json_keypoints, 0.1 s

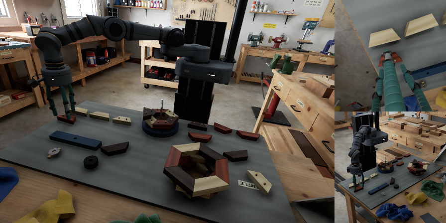R 551 -459 57, 0 0 -100, -50 87 0, 68. Base. Camera 1058 161 459, -85 -26 -47, -33 94 8
{"arm": {"points": [550.7, -459.7, 176.8, 572.4, -497.2, 56.7, 528.7, -421.1, 57.0]}, "base": [0.0, 0.0, 0.000]}

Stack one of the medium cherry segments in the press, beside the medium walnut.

{"arm": {"points": [550.8, -461.1, 175.8, 573.4, -499.3, 56.0, 529.7, -423.2, 55.7]}}
